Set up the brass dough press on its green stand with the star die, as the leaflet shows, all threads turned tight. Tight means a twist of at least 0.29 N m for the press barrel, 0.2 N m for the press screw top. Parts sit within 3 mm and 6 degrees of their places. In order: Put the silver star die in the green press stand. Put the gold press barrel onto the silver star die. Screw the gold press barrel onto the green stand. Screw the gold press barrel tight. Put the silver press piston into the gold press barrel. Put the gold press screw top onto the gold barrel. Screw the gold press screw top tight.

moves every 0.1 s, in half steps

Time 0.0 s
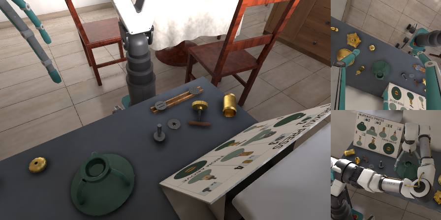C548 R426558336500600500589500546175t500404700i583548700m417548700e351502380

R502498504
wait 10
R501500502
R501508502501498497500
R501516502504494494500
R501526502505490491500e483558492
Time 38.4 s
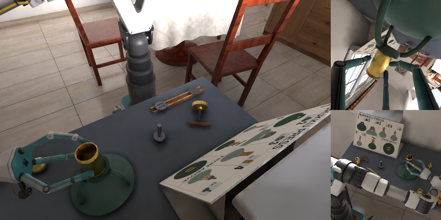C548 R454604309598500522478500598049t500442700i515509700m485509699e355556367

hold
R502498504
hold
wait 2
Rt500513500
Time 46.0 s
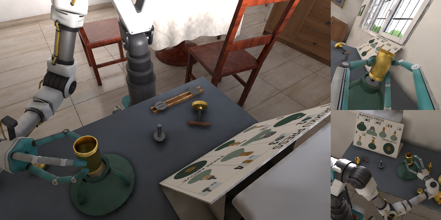C548 R455601300599499487487500401044t500456700i520511702m488514698e398621396

Ri499485497m503483498
hold
hold
Rt500507499i494499497m495504499
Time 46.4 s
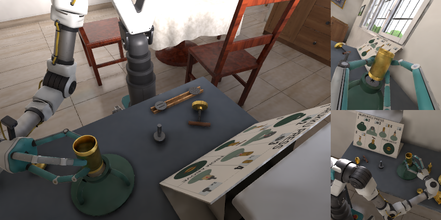C548 R455600300599499487487501401043t500455700i520510701m488512699e398621396

Rt500512499i491498496m492507499
Rt500516498i490498496m494507498
Rt500518497i493491496m496505498
Rt500518497i499484498m501499499
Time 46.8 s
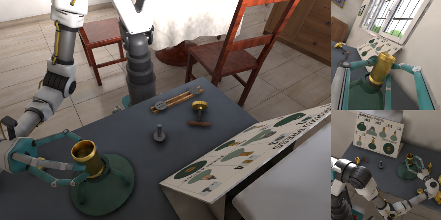C548 R455600300599499487487501401046t500461699i510517698m481521697e398621396

Ri499484499m505493501
hold
hold
Rt500498501i507488501m506491500
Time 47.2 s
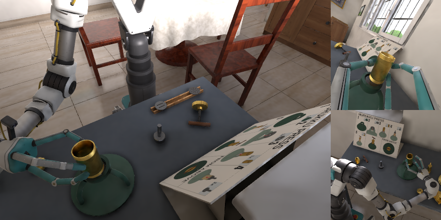C548 R455600300599499487487501401044t500461699i511516699m482520699e398621396

Rt500497501m508487499
Ri506488500m509484498
Rt500507499i505487498m507487496
Rt500515498i503488498m503494497
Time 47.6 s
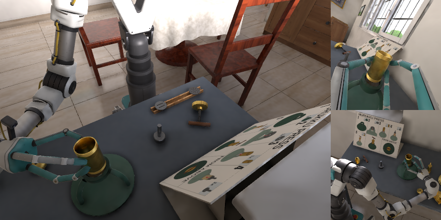C548 R455600300599499487487501401042t500450700i518506700m490509698e398621396

Rt500518498i501491497m501489497
Rt500520498i497494498m497488500
Rt500520498i494496498m495487502
Ri493497499m494488503
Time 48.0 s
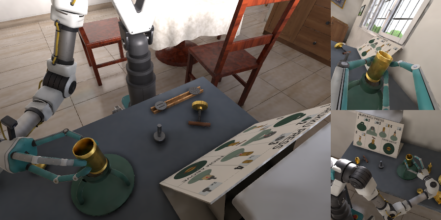C548 R455600300599499487487501401042t500453700i513510699m484509701e398621396

Ri495497500m497487501
Rt500520498i500494501m503486498
hold
hold
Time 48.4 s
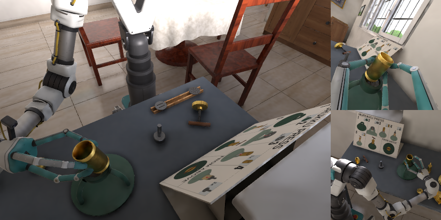C548 R455600300599499487487501401043t500454700i509512700m480509703e398621396

hold
hold
R502490504499502503500
R502486504498504505500
R500482504498504505500
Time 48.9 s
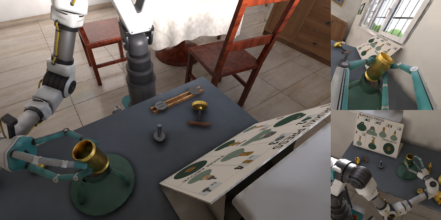C548 R455600300599500486486500401043t500454700i509512700m480509703e398621396

R500482504498504505500
R499486503496506506500
R500488504497508508500
R500488504497508508500
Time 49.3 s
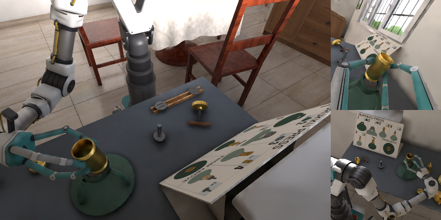C548 R455598300598505482482497402043t500454700i509512700m480509703e396621398

R500488504497508508500
R500490504496506511500
R500492504496506511500
R500492504496508511500
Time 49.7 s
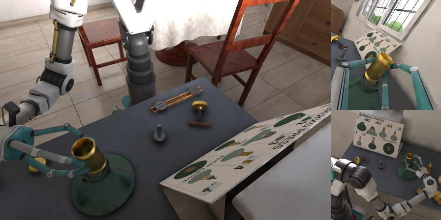C548 R454597300597510479479494402043t500454700i509512700m480509703e394621400

R502492504497508508500
R500492504497508508500
R500492504497508508500
R500492504495508509500
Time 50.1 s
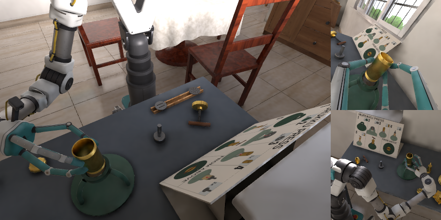C548 R454597300595515473474491404043t500454700i509512700m480509703e393621402

R500492504495506509500
hold
R502494504499502503500
R502496504
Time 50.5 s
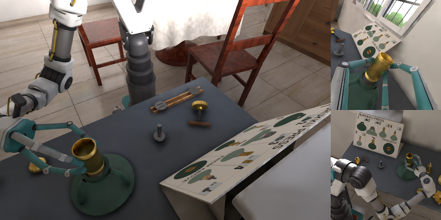C548 R454597300594518470472488405043t500454700i509512700m480509703e392621403

hold
hold
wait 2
R501498502
R499502503
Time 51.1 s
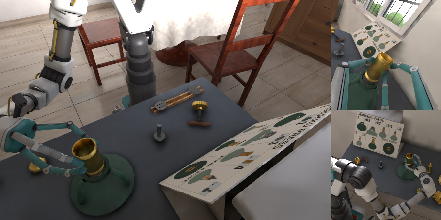C548 R454597300594518470472488405043t500454700i509512700m480509703e392621403

R500506504
R500508504
R500508504
R501508502503500501500
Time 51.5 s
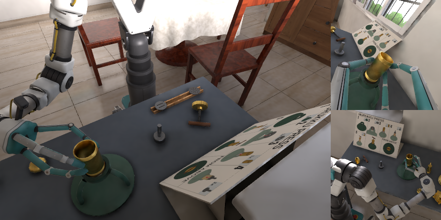C548 R454599300594518470472488405043t500454700i509512700m480509703e393621404

R501508502
R501508502
R500508504
R502494504
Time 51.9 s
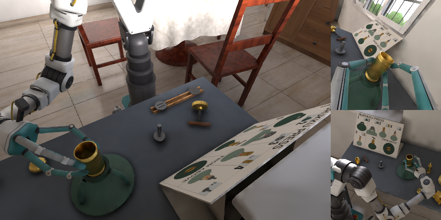C548 R454601300594518470472489405043t500454700i510513700m481509703e392621404

hold
hold
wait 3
Rt500504499i505497500m504491498
Rt500501500i501499500m501497500
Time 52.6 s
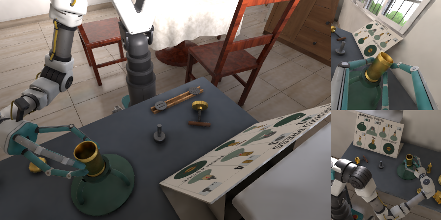C548 R454601300594519470472489405044t500453700i510513700m480509703e392621404

R502492505t500499500i501500500m499500500
R503490507499500503500i500501500m499501500
R503488507503500516500t500499500i502501500m499501499
R504484505510500535500t500498500i503500500m499500499
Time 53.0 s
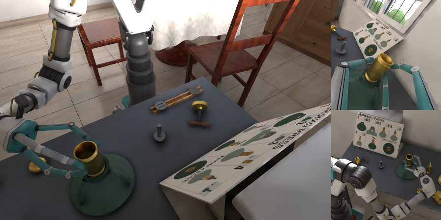C548 R454600300593524470472489405048t500452700i510515700m478512703e391620404

R508480503517500556500t500494500i510501500m496502498
R512476501522500571500t500490500i522505500m488507497
R517474503526498585500t500486499i534511498m479513495e399364361
R520476506528498590500i528510499m479513497e423340337
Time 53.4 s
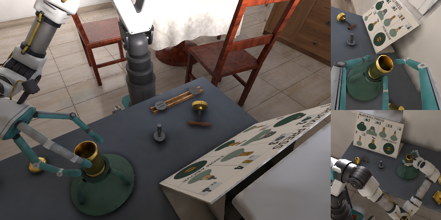C548 R455599301577559476477491403077t500442700i532520700m466518700e374605389

R519480507522492582500t500496499i512505499m490507499e458346346
R512486508516484569500t500501500i500500501m499501501e488366369
R511490510513478558500t500503500e506382389
R512492508510470555500t500504500e533406399
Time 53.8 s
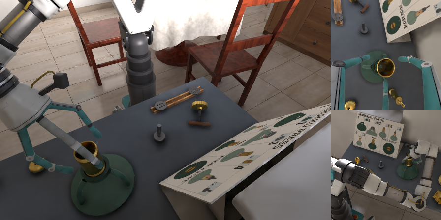C548 R456599303541591492491495401094t500439700i543525700m457525700e369579363

R513494505505462555500t500504500
R515492504503454556500t500505500
R515492504500446553500t500505500e572448423
R512492503497440546500t500505500e547428439
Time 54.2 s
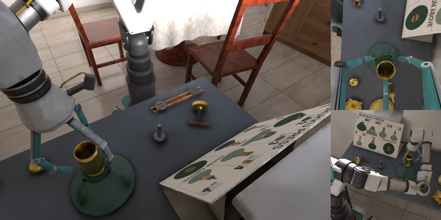C548 R456599304513599501516498401090t500444699i543525700m457525700e381569347

R506494504494440531500t500504500e512424464
R500496504496448515500t500504500e489436485
R500498504499466503500t500504500
hold
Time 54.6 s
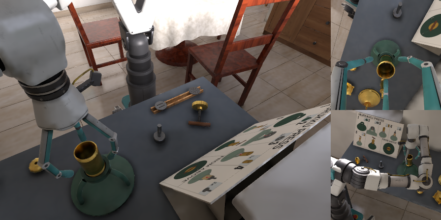C548 R456599304499600500548500412086t500450699i543525700m457525700e382557342

hold
R501498502500498500500
hold
hold
hold
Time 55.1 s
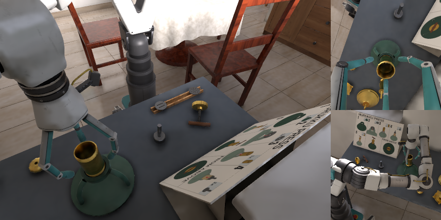C548 R456599304500600500549501413086t500451699i543525700m457525700e382557342

Rt500505500i496498500m504498500e493494503
R501496502
Rt500505500i496498500m504498500
Rt500505500i496497500m504497500
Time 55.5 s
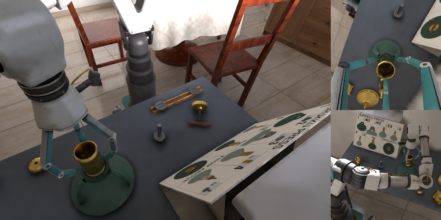C548 R456599304500600500549500413077t500456700i539523700m461523700e382556342

Rt500505500i496497500m504497500
R502496504t500505500i495497500m504497500
Rt500505500i495498500m505498500
Rt500505500i495497500m505498500
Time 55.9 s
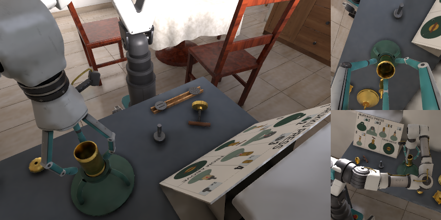C548 R456599304500600500549501413065t500462700i534519700m466520700e382556342

Rt500505500i495497500m505498500
Rt500505500i495497500m505497500
Rt500505500i495497500m505497500
Rt500505500i495497500m505497500
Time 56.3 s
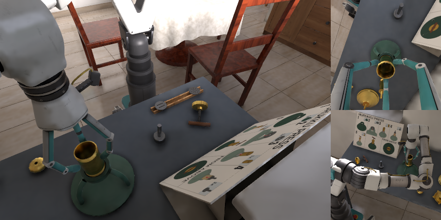C548 R456599304500600500549501413050t500469700i527516700m473516700e382556342

Rt500505500i495497500m505497500
Rt500501500i499499500m505497500
Rt500503499i495497499m504497499
Rt500510497i486492496m512493496
Rt500518495i478487493m520488493
R501496502497508499500t500520494i475486491m523487492e490488502
R501496502497544499500t500519495e481466502
